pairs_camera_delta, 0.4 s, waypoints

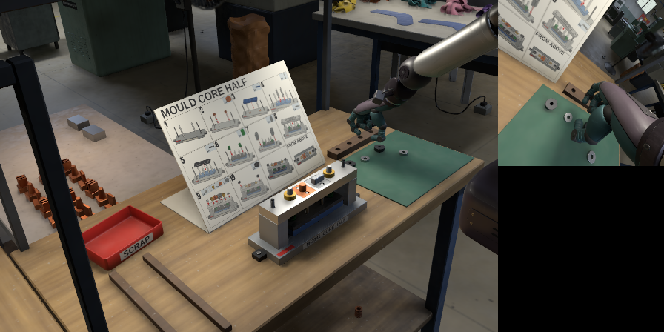R 313 -72 1352, 5 87 50, -66 -34 66, 20, tips 16 22 106, 17 72 108, 6 44 74, -10 40 66, -22 39 60. Base. Camera 702, -6 -86 -50

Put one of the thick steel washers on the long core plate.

position x=+6 y=+60 z=+39 rotation rx=+0.5 ry=+0.2 rz=-0.4 grip=-1 thumb thumb_x=+0 thumb_y=+0 thumb_z=+0 index index_x=+0 index_y=+0 index_z=+1 middle middle_x=+0 middle_y=+0 middle_z=+0 ring ring_x=+0 ring_y=+0 ring_z=+0 little little_x=+0 little_y=+0 little_z=+0 | base forward=+0 left=+0 turn_left=+0.0
